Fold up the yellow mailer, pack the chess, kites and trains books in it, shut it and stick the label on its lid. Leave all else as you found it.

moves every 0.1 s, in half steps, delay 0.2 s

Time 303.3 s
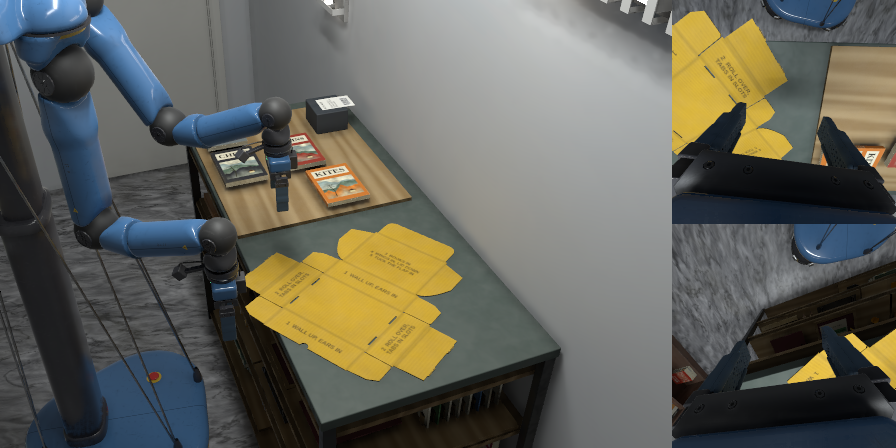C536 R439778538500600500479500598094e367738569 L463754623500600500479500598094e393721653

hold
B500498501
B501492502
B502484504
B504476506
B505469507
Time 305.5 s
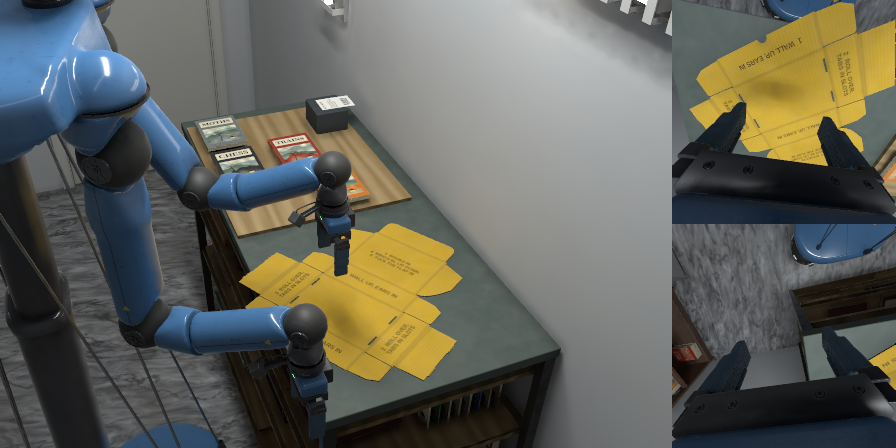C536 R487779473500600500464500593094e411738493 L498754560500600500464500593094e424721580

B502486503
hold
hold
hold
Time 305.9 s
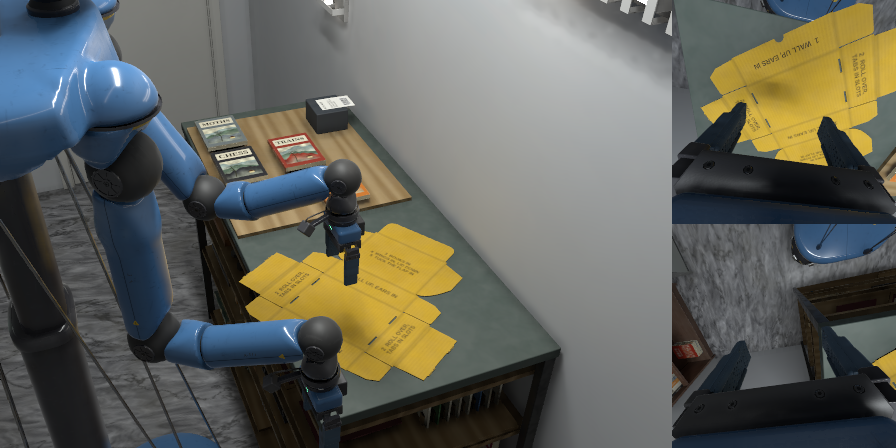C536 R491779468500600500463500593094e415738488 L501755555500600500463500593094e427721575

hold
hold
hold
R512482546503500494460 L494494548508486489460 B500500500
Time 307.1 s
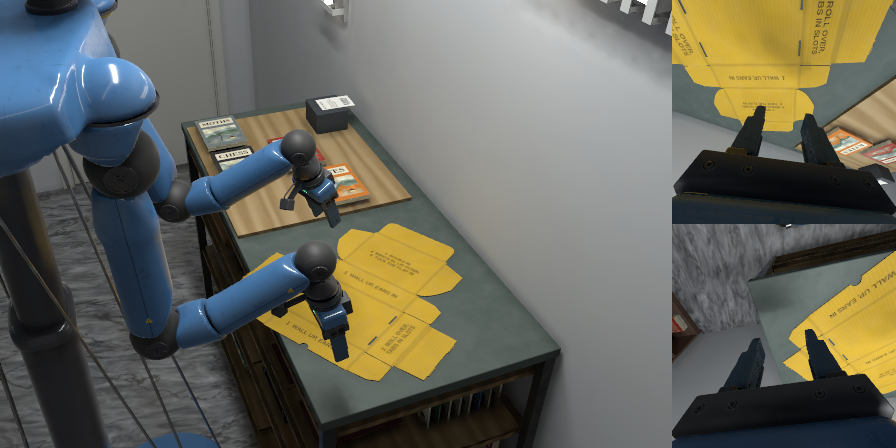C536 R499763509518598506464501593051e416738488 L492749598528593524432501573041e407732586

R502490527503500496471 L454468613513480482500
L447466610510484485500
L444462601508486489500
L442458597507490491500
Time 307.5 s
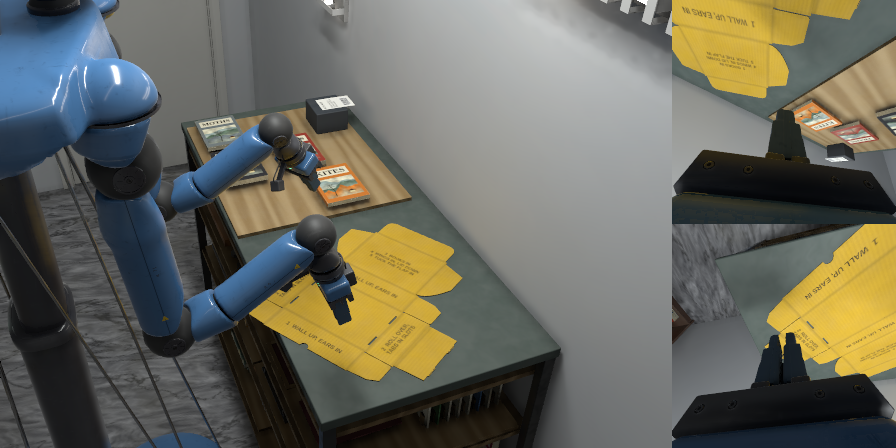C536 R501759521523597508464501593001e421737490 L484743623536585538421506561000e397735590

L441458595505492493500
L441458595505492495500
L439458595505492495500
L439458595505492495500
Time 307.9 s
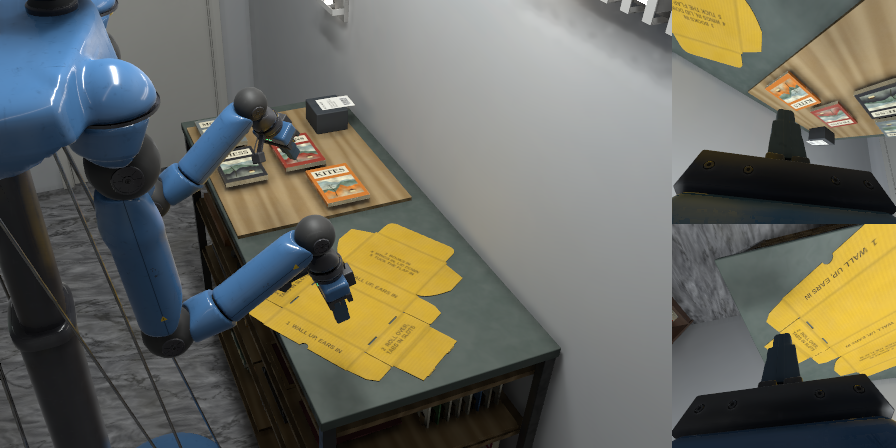C536 R501759520523597509464500593000e421737490 L470733645539581544417509555000e391736594

L442460589505492495500
L464476554
L490492517
hold
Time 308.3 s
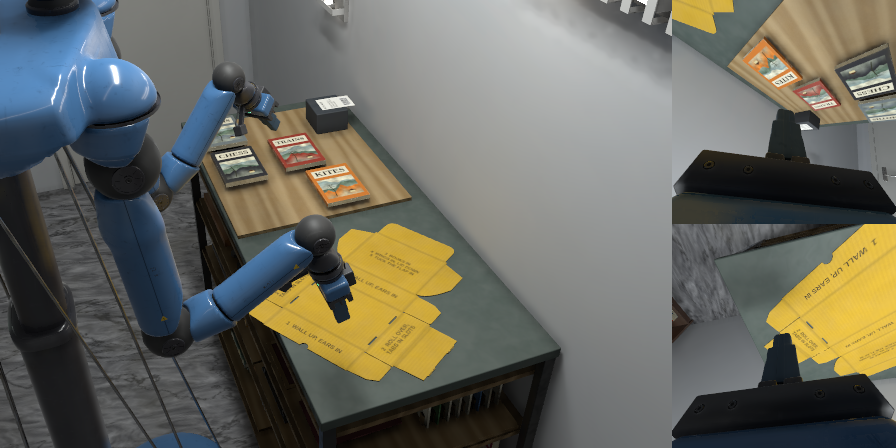C536 R501758521523597509464500593000e421737490 L458725665539578549415511551000e391736599

hold
L500500498
hold
R523514509500492502500 L501522480497500504500
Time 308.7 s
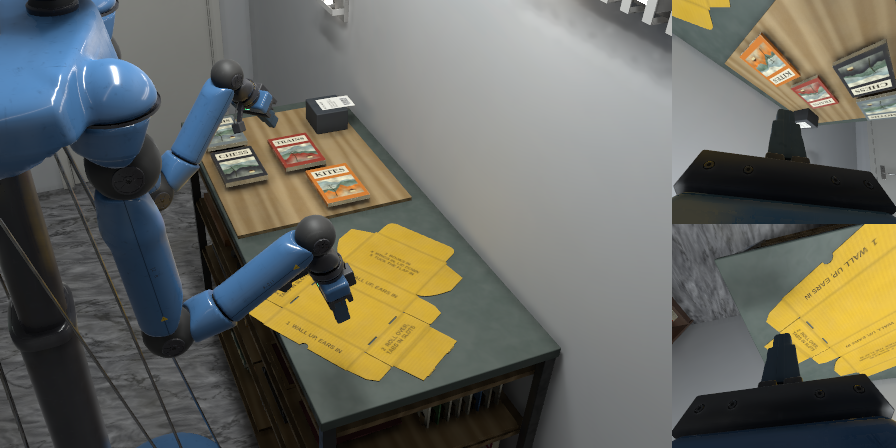C536 R501759520523597509464500593000e421737490 L458725665539578549415511551000e391735600

R563540527497476504500 L502560440490502511500
R594558537495466505500 L506588412484506514500
R602564540495464505500 L509594404482506516500
R604564540497464506500 L507594406484506516500
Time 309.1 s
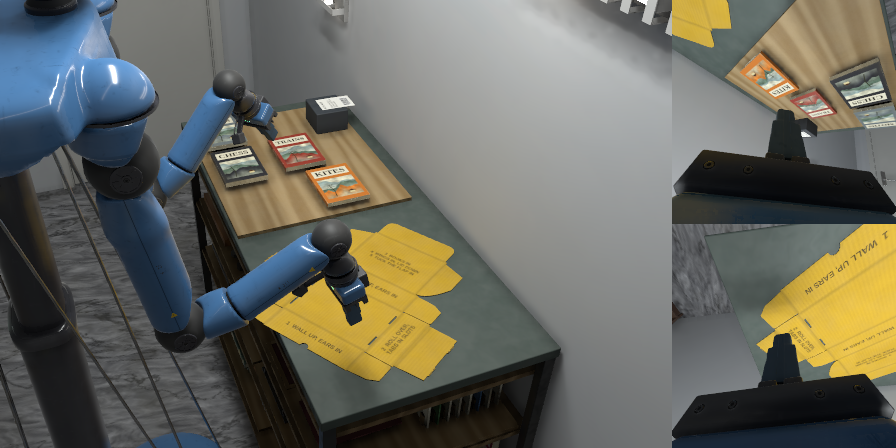C536 R510764524520598510453501588000e427737492 L457733657536582545415509552000e388736597

R602562540497464504500 L502594407484506516500
R592558539498468502500 L500588411484506516500
R578552535498472502500 L501576421484504514500
R569550530498474502500 L502570428486504512500
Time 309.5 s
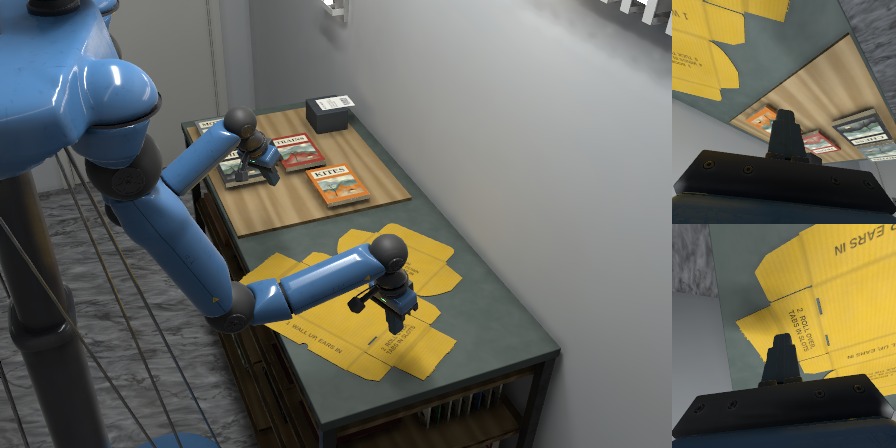C536 R533779533512599511431500572000e448731499 L459754636526591533416505554000e379737589

R550554519498482502500 L505576422484506512500
R527558510498490500500 L504586412484506514500
R510552503 L502590409484504516500
R502536500 L502590413484504516500
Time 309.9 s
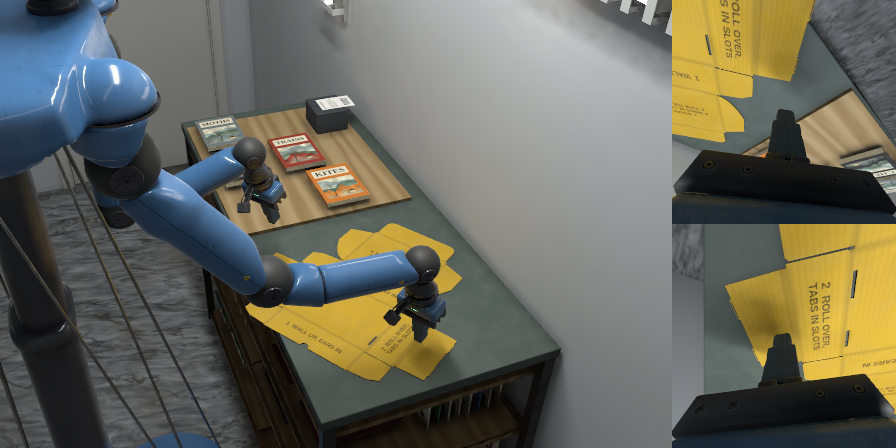C536 R546791538508599511420499560000e466721505 L459772619518596522418502557000e375737587

R500518500 L500582439486504510500
R498506500 L500570470
L501554490
L502538498
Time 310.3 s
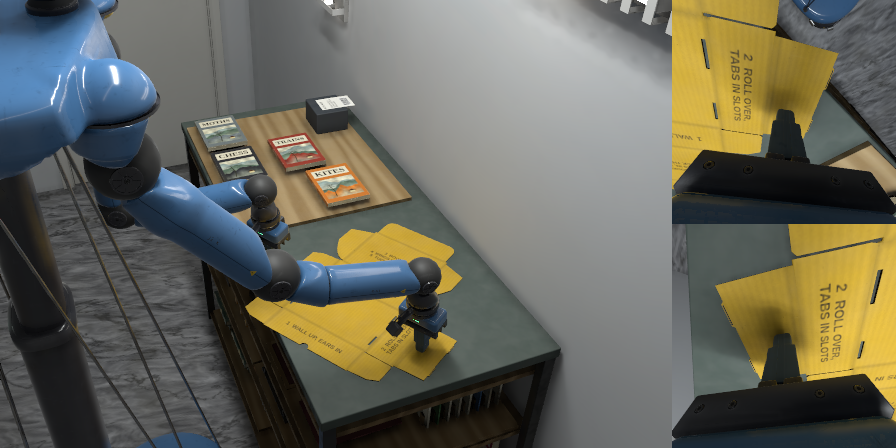C536 R547797538509599511420500559000e469718506 L459793602508599512419499559000e375737588

L502520500
L502508500
hold
hold
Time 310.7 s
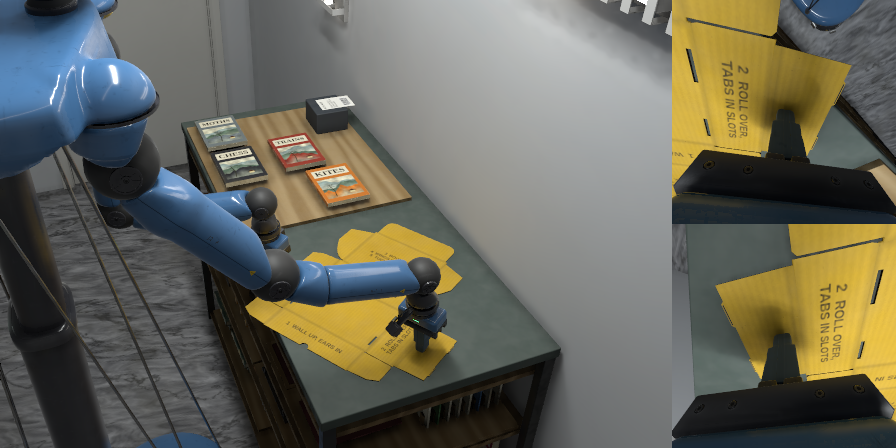C536 R547797538509599511420501559000e469718506 L459797602508599512419500559000e375737588

R487504490500508502500 L510506515500508500500
R476504481500516502500 L520504531500516500500
R469504476500522502500 L527504542500522500500
R463504473500524502500 L528504546500524500500
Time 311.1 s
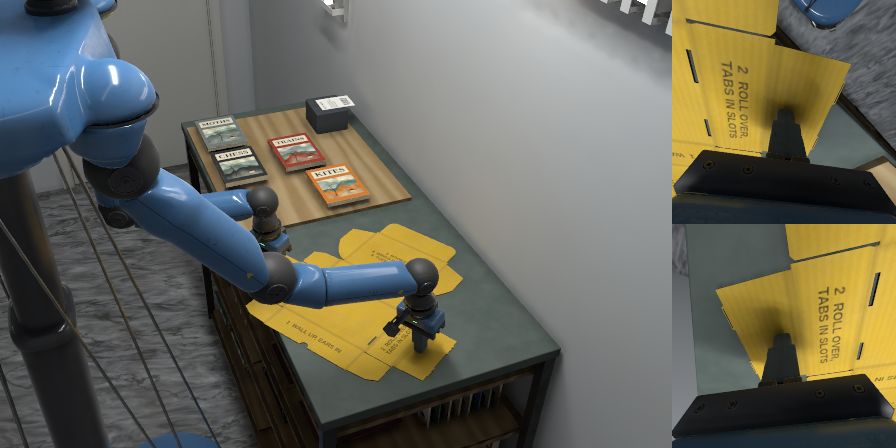C536 R545797537509599511422500563000e467719506 L461797604509599511422500563000e376737588

R457504472500526502500 L534504549500526500500
R451504473500530500500 L536504549500530500500
R449504475500530500500 L538504546502530498500
R447504475500530502500 L540504544502530498500
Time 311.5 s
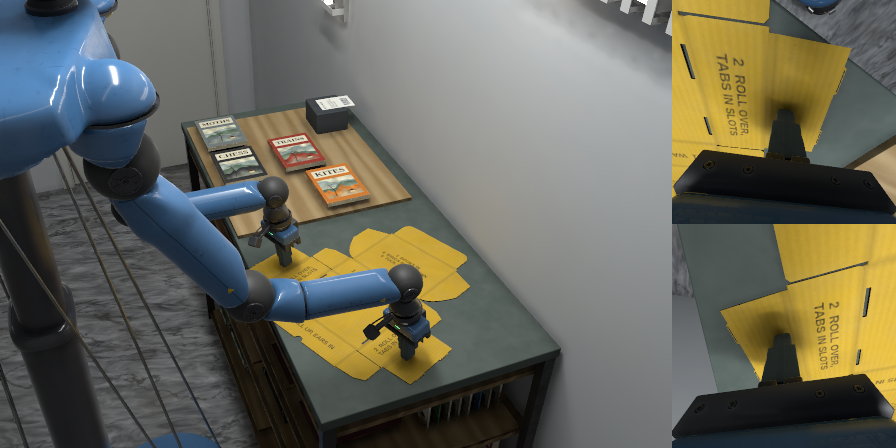C536 R537797531511599509435500576000e457726501 L467797613510599508435500576000e383737589

R450504479500528502500 L541504540502528498500
R452504483500526502500 L540504534500526500500
R457504488500524502500 L534504529500522500500
R465502491498518502500 L529502522502518498500
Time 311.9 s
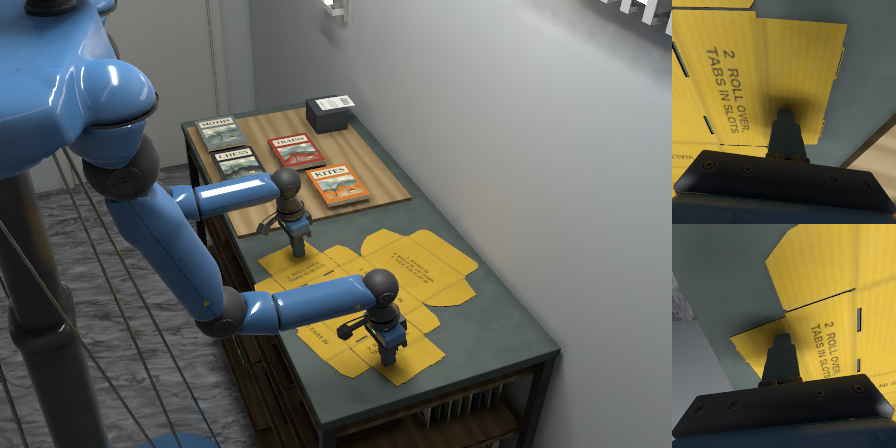C536 R526797527513599507453500588000e444732497 L475797621512599506454500589000e392736593

R478494495498510502500 L518494513502510498500
R495484493 L503484510
R511482461 L481482538
R520490426 L463490566
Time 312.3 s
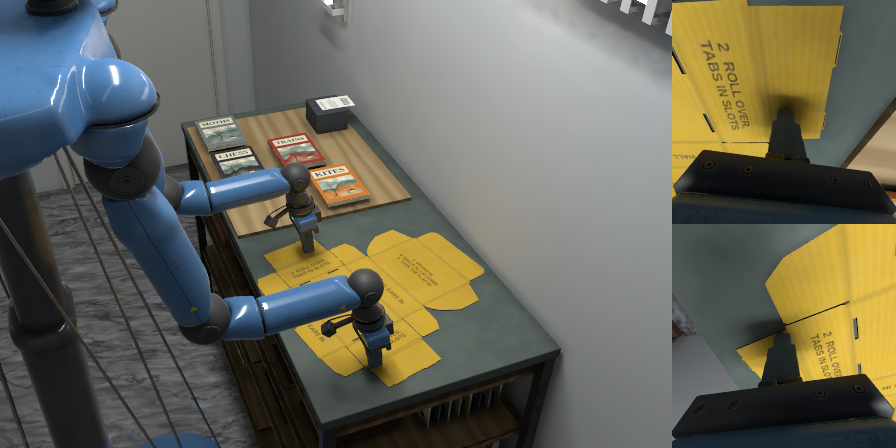C536 R520796525513599505463500593000e437735495 L480796626513599505464500593000e398735596

R521502420 L462502572
R519512434 L470512560
R513510463 L483510534
R506504489 L494502511
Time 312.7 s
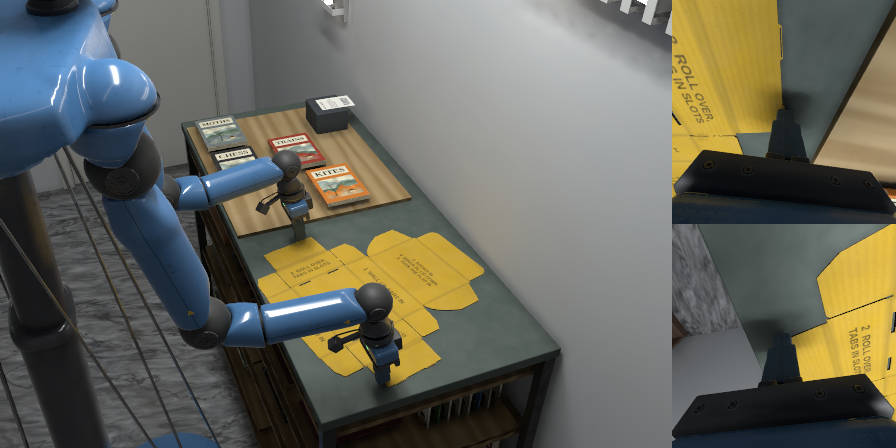C536 R523796511513599505463500593000e438735492 L474796639513599505463500593000e396735598

hold
hold
R532498514500490500500 L480498483500486500500
R567496529500478500500 L462498471500472500500
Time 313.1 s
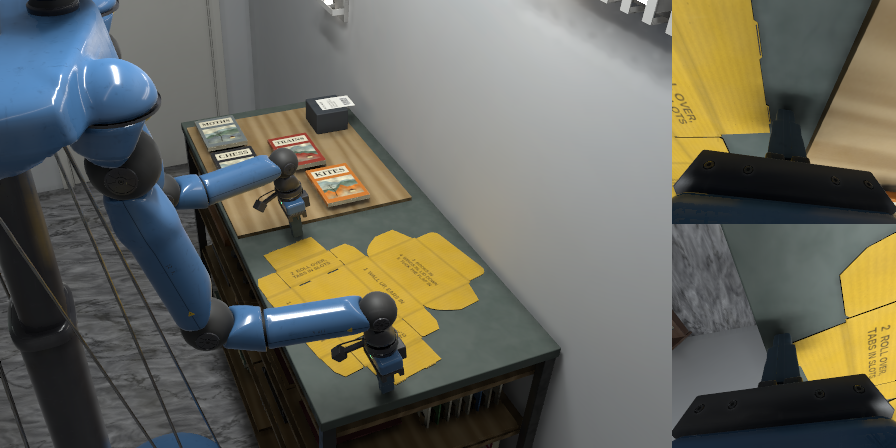C536 R525797508513599505463500593000e438735491 L472796642513599505463500593000e395735599

R580496535500474500500 L458502468500470500500
R574500534500474500500 L467506473500476500500
R549508523500482500500 L480512485500486500500
R523518511500492498500 L493516495
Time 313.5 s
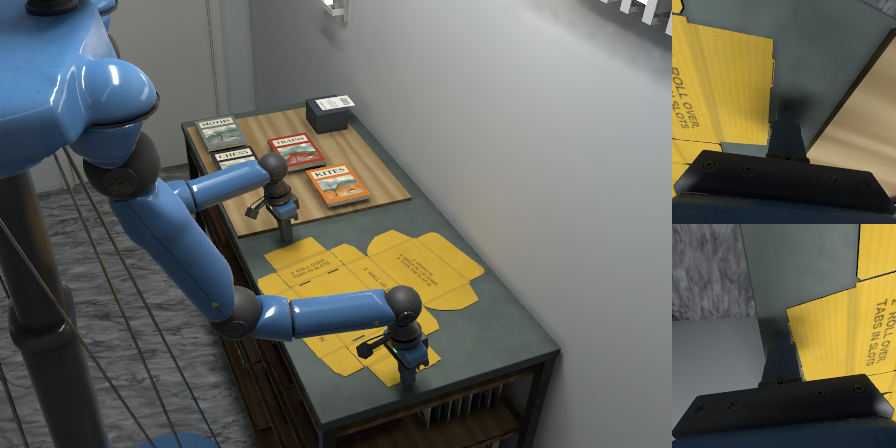C536 R539796513512599507449500586000e451730494 L465796636512599508447500585000e388736594

R506514503 L498510500
L500506500
hold
hold
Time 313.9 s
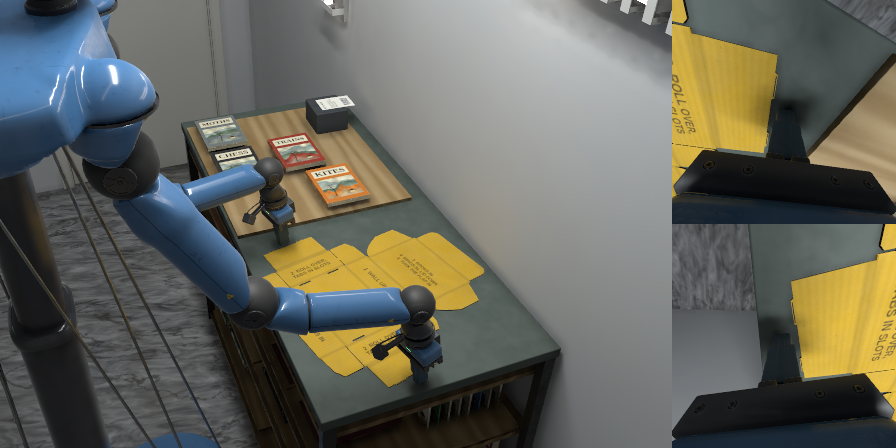C536 R543798516512599508444500583000e460726496 L463798635512599508444500583000e386737593

R494504511 L505504491
R487504518 L513504482
R487502518 L513502482
R489502509 L510502489
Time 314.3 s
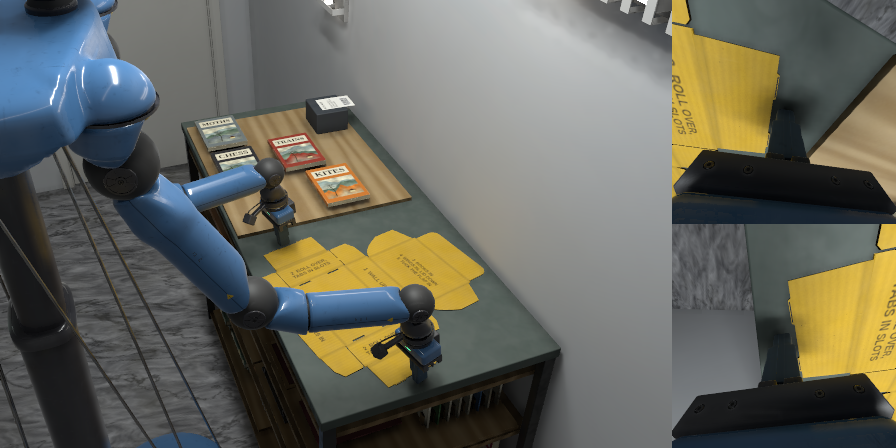C536 R543798517512599507444501583000e459726496 L464798634512599509444500583000e386737593

R482502500502504502500 L512502498498506500500
R467504491502510502500 L520504505498510500500
R453504488502514502500 L525504511498514498500
R443504486502518502500 L530504516496518497500
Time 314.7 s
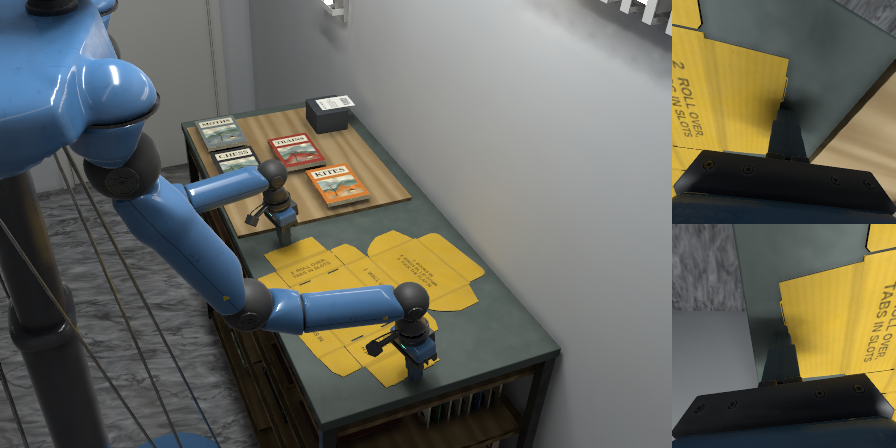C536 R540798517512599507446501584000e457727497 L465798633510599509446498584000e387737593

R441504488502518502500 L534504519496520497500
R443504488501518504500 L534504517496520497500
R450504493503516505500 L531502512499516496500
R460500497504512503500 L524500505499512496500
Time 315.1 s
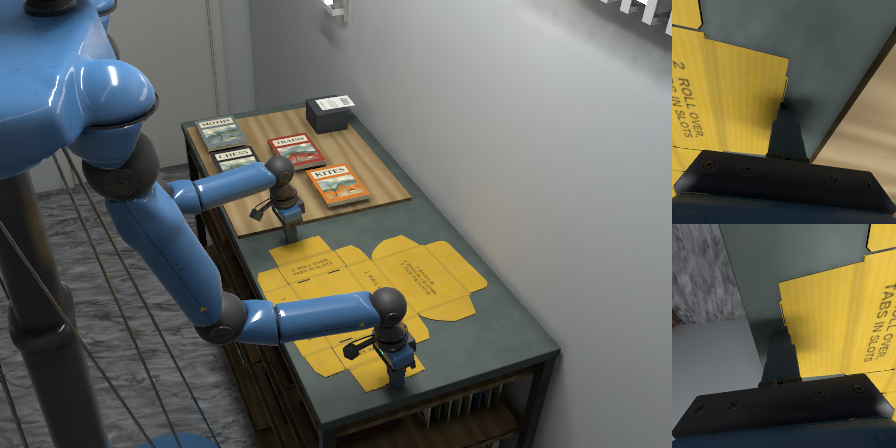C536 R528798512514599504458502591000e442733493 L470798637511599506459499591000e393735597

R474492500 L514490498
R487480504 L507478493
R492466511 L508466487
R492458517 L508460483
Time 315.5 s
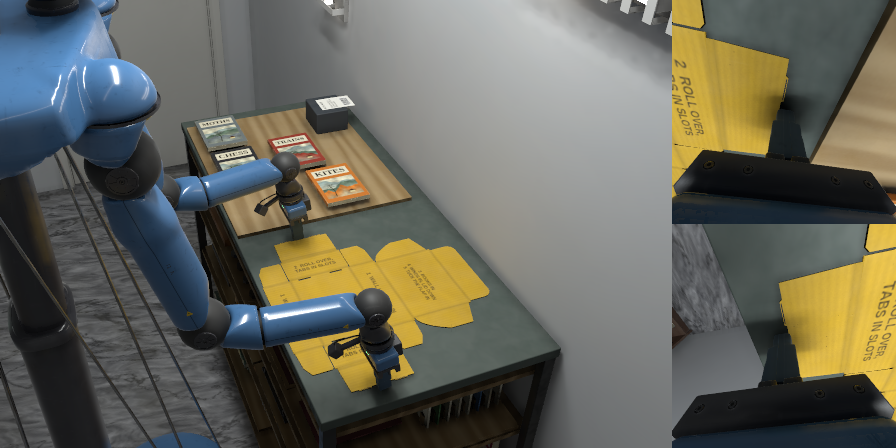C536 R524797510514599504463502593000e437735492 L473796639512599506463499593000e395735598

R489458523 L509458477
R486460528 L512460471
R486466532 L514466468
R486476528 L512476469
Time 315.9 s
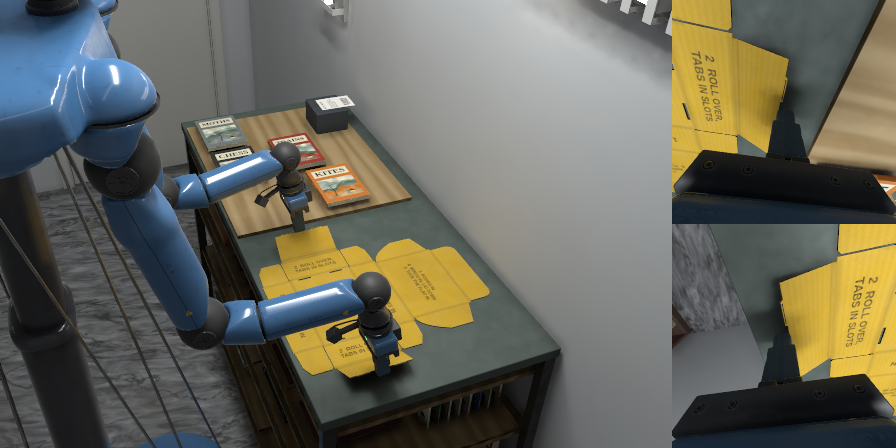C536 R522788513514599504463501593000e437735492 L474788636513599506463499593000e395735597

R497498506 L503498494
R509520475 L491522525
R516530460 L484532540
R523528463 L490530541
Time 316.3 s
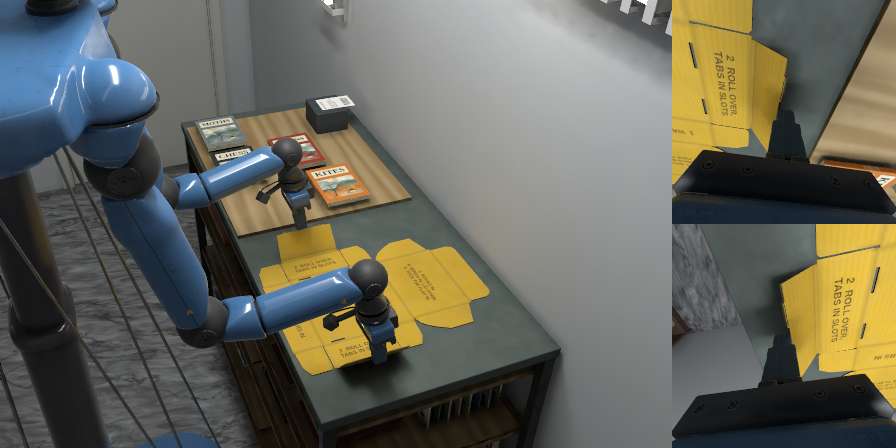C536 R521785516514599505463501593000e436735493 L475784633513599506463500593000e396735597

R551506497 L535508537
R577486541 L585486526
R578490579500500498500 L611490497502500498500
R563508599501500496500 L615508473503500496500
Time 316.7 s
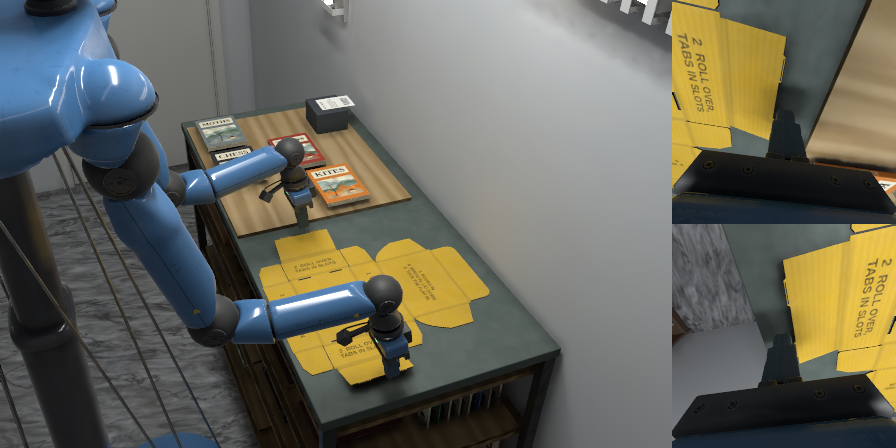C536 R530788512513599505463500593000e442734493 L479788642513599505463500593000e399734600

R544526593503500496500 L596526465503500496500
R529536572503500496500 L571536467501500496500
R510540542 L535542477501500496500
R498540516 L510540487
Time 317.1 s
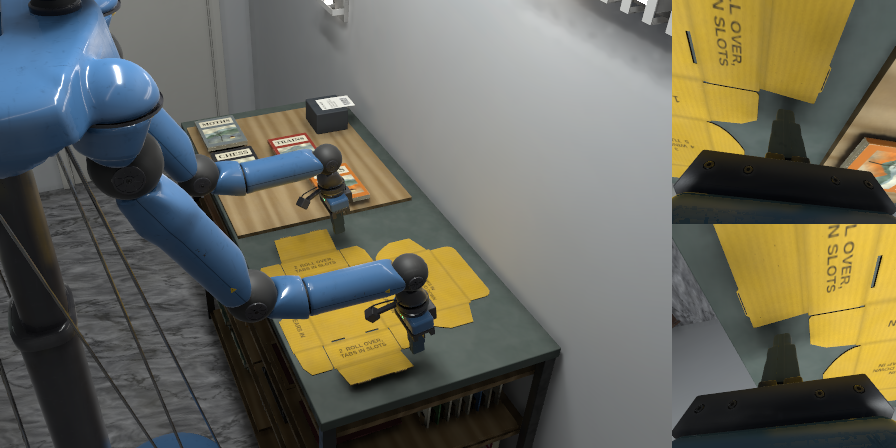C536 R543792532515599506463500593000e457726501 L502792636515599506463500593000e417726604

R496526501 L499524494
L500506500
hold
hold
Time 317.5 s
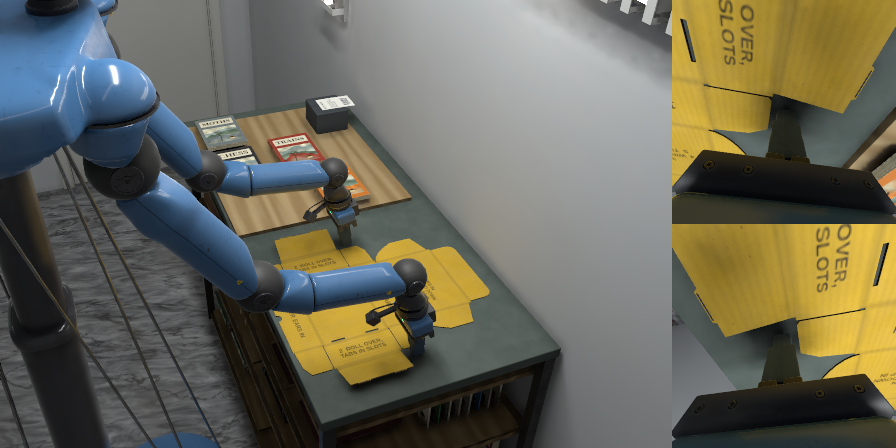C536 R544798536516599506463500593000e461723505 L505798634516598506463500593000e422723604

R494502511 L505502491
R489502521500502500500 L509502481
R489502519 L509502481
R494500511 L506500489
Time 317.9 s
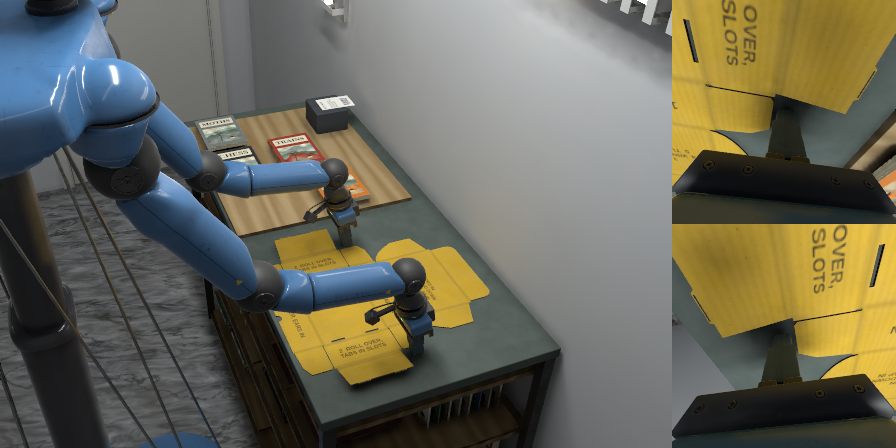C536 R543798537516599506463500593000e461724505 L506798633516598506463500593000e422723604

R497490508 L503492490
R497480508 L503480490
R494466511 L506466487
R492458517 L507456481
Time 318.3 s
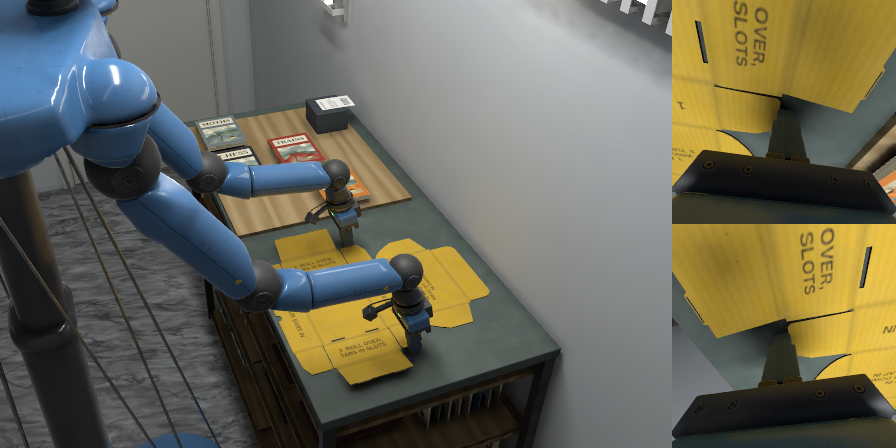C536 R542797538516599505464501593000e460724505 L506797632516599507463499593000e423723603

R489456525 L510454473
R489460525 L509462475
R498480500 L500480500
R512504471 L488504527
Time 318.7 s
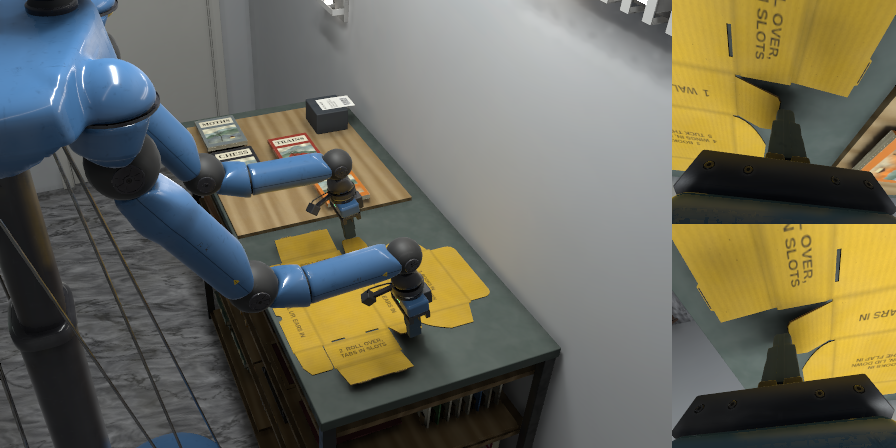C536 R541786542516598506464501593000e458725506 L508786628516598507463499593000e422724601

R514544468 L487544533
R509574481 L491574521
R498550500 L498548500
R492502517 L506500483
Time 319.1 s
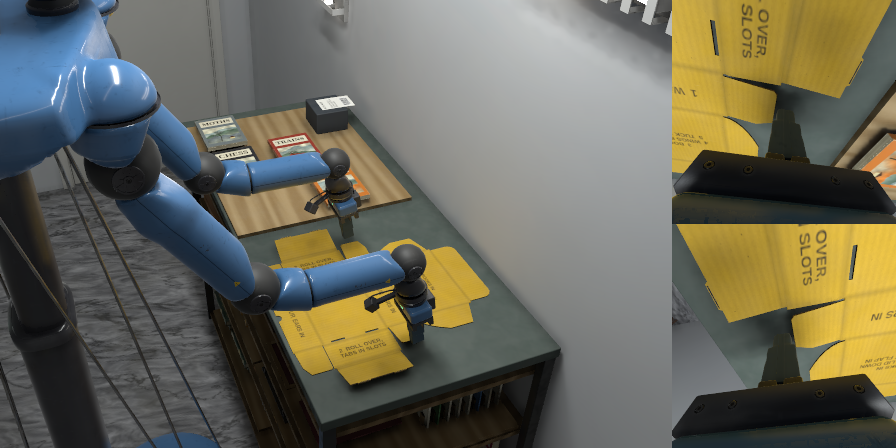C536 R543793537516599506464500593000e459725505 L506793633516599506463500593000e421724603

R488464527 L510464473
R486446530 L510448469
R480448542 L516448456
R477460553502500500500 L522458444496502499500
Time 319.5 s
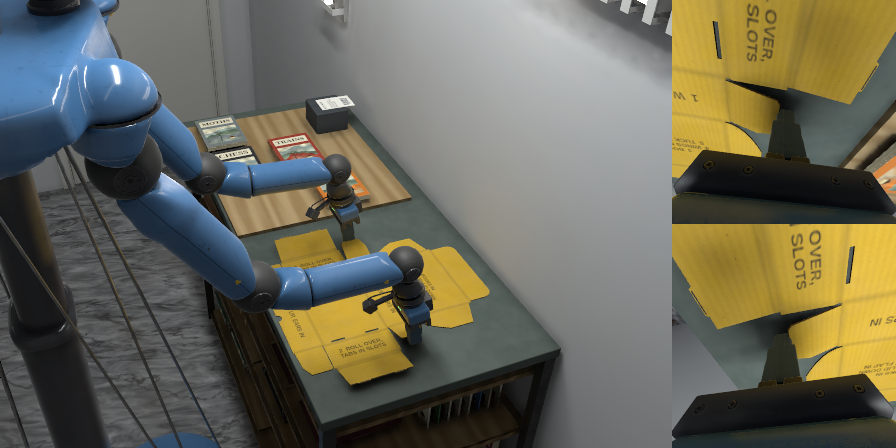C536 R542791540516598506464500593000e459724506 L507791630516598507463499593000e422724602

R473474567509500505500 L528472431488502496500
R472486575517500508500 L533486424483500494500
R471504579521500509500 L533506422479500491500
R469528577523500507500 L531528423479500491500
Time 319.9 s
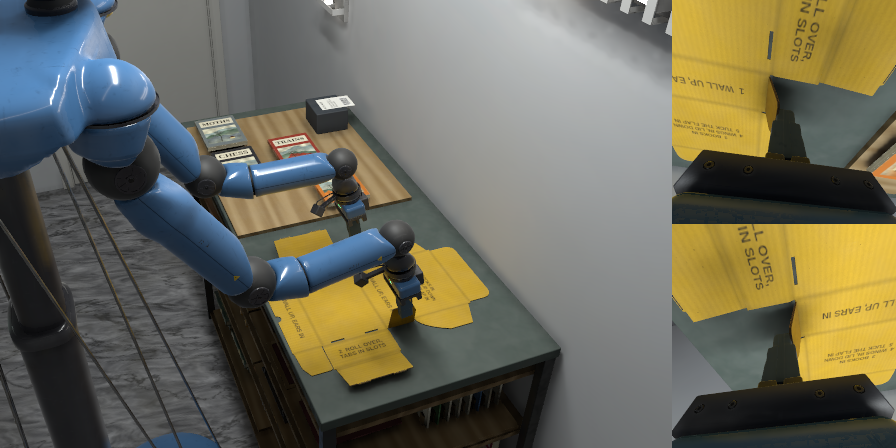C536 R536783555513598512464493593000e457724510 L513783615518598500464507593000e424723598

R474550561523500507500 L522552438479500491500
R480560542519500509500 L516562458481500491500
R491542523511500506500 L507544479487500494500
R500512502 L500512498496500497500
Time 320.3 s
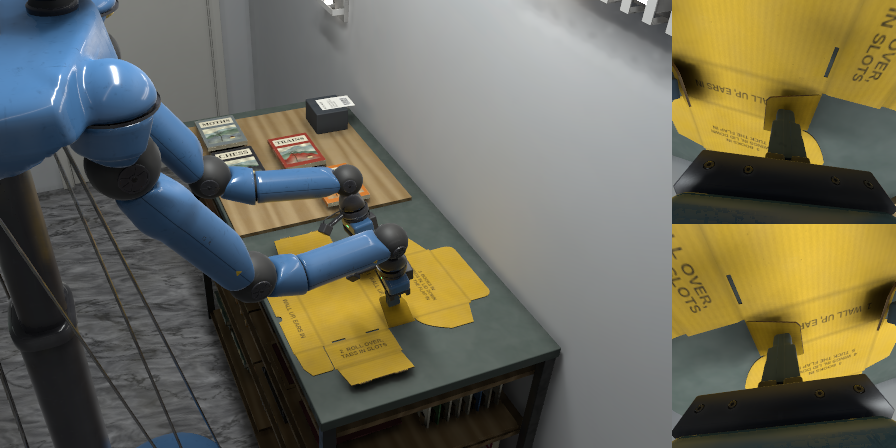C536 R531791568508596526465478591000e457724512 L518791602524596487465521591000e426722596

R508472471493500495500 L486472528508500503500
R514444439481500491500 L470442555519500509500
R510446415475500491500 L448444568525500509500
R496464398473500490500 L426464569527500510500
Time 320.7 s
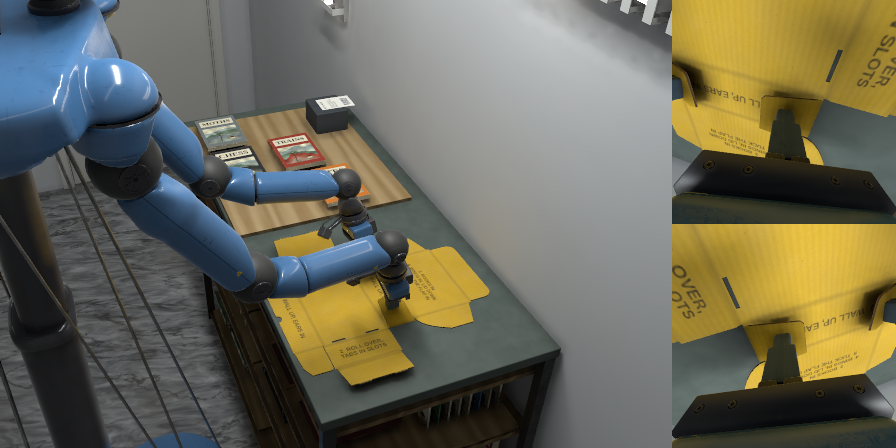C536 R532791565509596525464479591000e457724511 L517790605524596487465521591000e425723597

R472486397477500491500 L406486554521500509500
R446500404485500494500 L395500532515500508500
R425508415 L388510509
R413512424496500499500 L386512495
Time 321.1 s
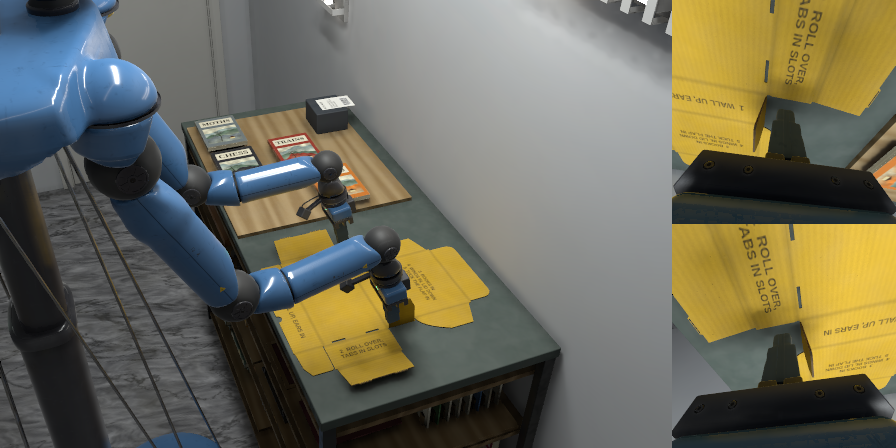C536 R526784542516598508464498593000e445731502 L497784618517598505464502593000e409731596

R409514429 L385512488
R408512431 L387512487
R410514431 L387514487
R416518436 L393518487
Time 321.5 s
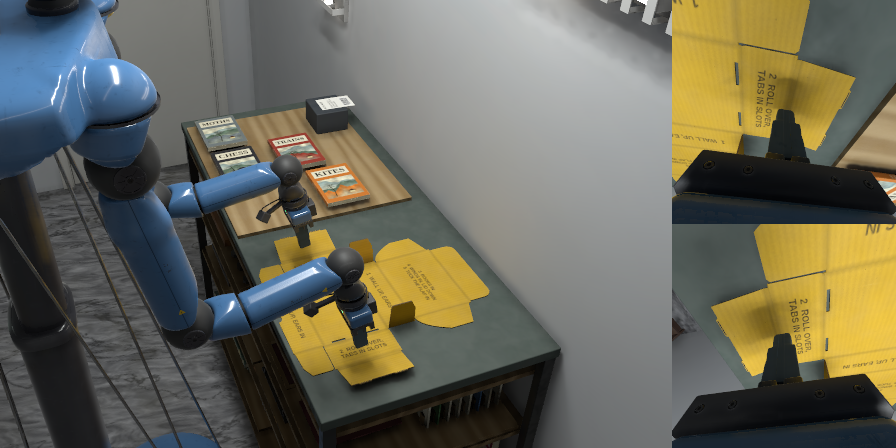C536 R509787528516598507464500593000e429736494 L475786616517598506464501593000e392736592

R438530453 L422532491
R463544473 L456544494
R485546490 L482544498
R498538498 L498536502
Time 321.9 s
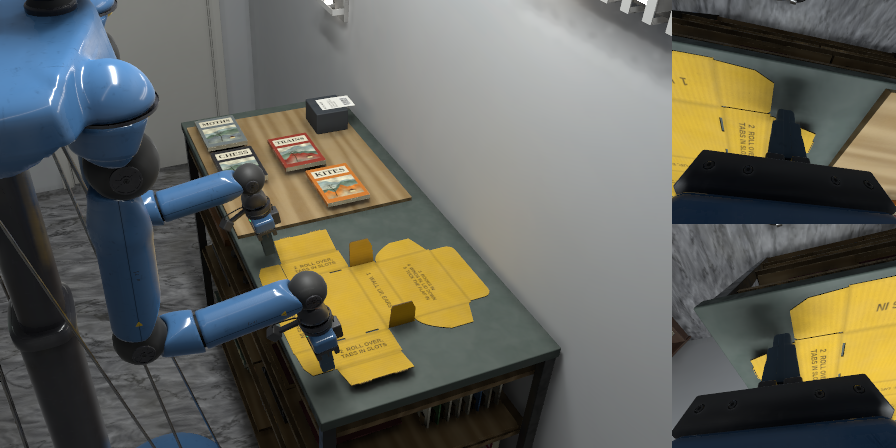C536 R493792516517598507464500593000e410737485 L455792614517598506464501593000e371737586

R504520501 L502522500
hold
hold
R499502510 L506502487500498500500
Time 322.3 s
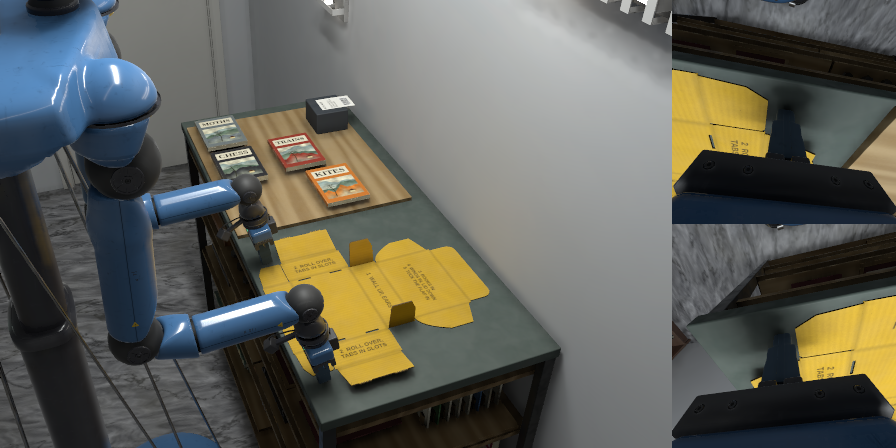C536 R492798515516599506464500593000e407737484 L454798614516599506464500593000e369737585

R497502520500498500500 L510502473
R498502518 L509502475
R500500512 L506500487
R501490510 L505490491
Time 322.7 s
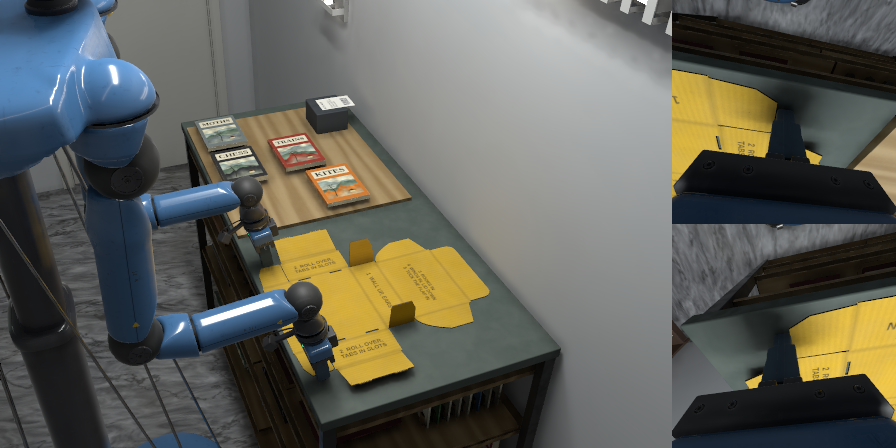C536 R491798517516599506463501593000e408737484 L455798611516598507463499593000e368737586

R499480510 L505480491
R494466511 L506466487
R492458517 L509458481
R489456525 L511456475
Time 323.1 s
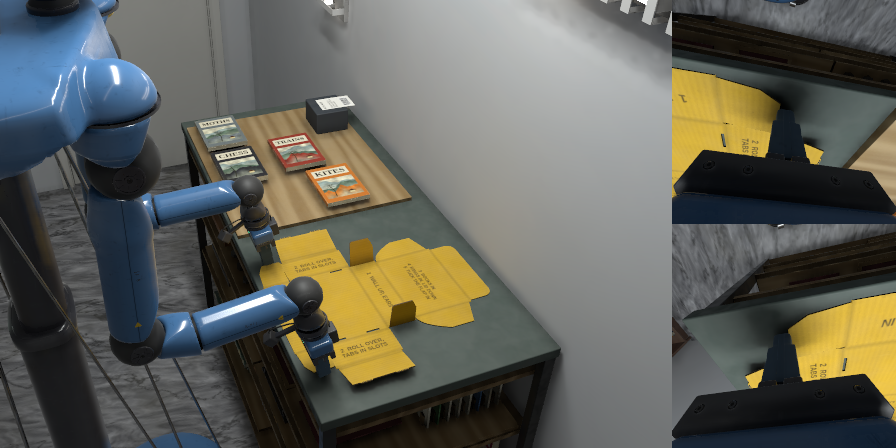C536 R492795518517598505463502593000e408737484 L455795611516598508463499593000e368737586

R489460525 L511460475
R500480500 L500478498
R512504473 L490502527
R514544468 L487542533
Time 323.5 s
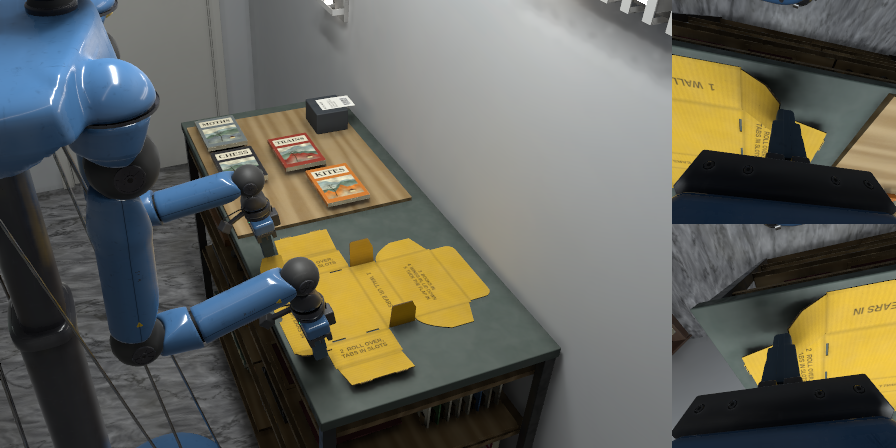C536 R490786521516598506463501593000e409737484 L456786608516599507463500593000e369737586

R507572479 L491574521
R498548500 L498548500
R491502519 L507502481
R490466527 L512466473
